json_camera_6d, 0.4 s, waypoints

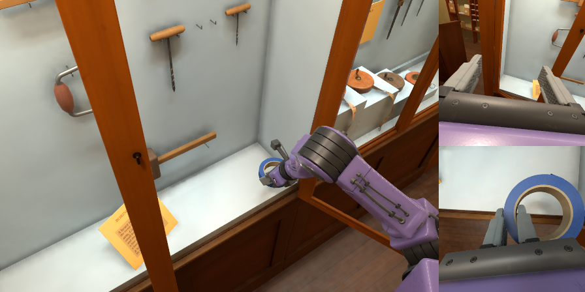R 159 108 1249, -40 27 88, 70 -53 48, 21. L -82 357 331, -76 -43 49, 65 -52 55, 94. Camera 1947, 0 -68 -74
{"right": {"position": [0.159, 0.108, 1.249], "rotation": [-0.594, -0.805, -0.018, 0.699, -0.527, 0.483], "gripper": 0.021}, "left": {"position": [-0.082, 0.357, 0.331], "rotation": [-0.021, -0.739, -0.673, 0.652, -0.521, 0.551], "gripper": 0.094}}

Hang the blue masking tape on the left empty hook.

{"right": {"position": [0.045, 0.050, 1.162], "rotation": [-0.421, -0.907, -0.004, 0.801, -0.373, 0.469], "gripper": 0.000}, "left": {"position": [-0.082, 0.357, 0.331], "rotation": [-0.021, -0.739, -0.674, 0.652, -0.521, 0.551], "gripper": 0.094}}
